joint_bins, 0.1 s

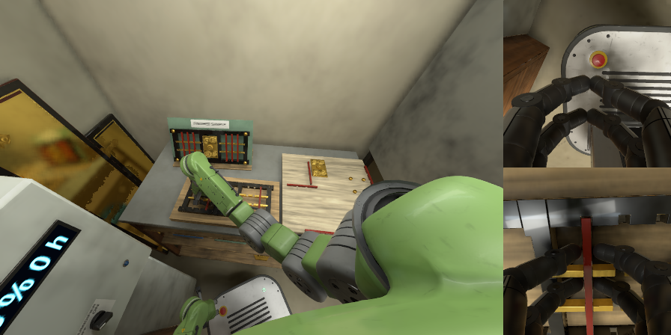R joints -25 14 35 60 127 139 91, 527 9 805, -1 0 -100, 49 87 0, 10, tips 18 -13 145, 18 14 145, -18 14 145, -18 -12 145. L joints -27 -32 0 90 18 -67 136, 159 157 492, 0 0 -100, 0 -100 0, 0, tips 18 9 146, 18 -4 146, -18 -6 146, -18 7 146. Torso joints 656. Base. Head -22 50. Camera 103 -28 1499, 59 -24 -77, -38 -92 0

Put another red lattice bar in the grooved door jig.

128 128 128 128 128 128 128 28 128 127 128 128 128 128 128 129 128 128 128 128 128 128 128 128 128 128 128 0 128 128 128 128 128 128 128 128 128 128 128 128 128 128 128 128 128 128
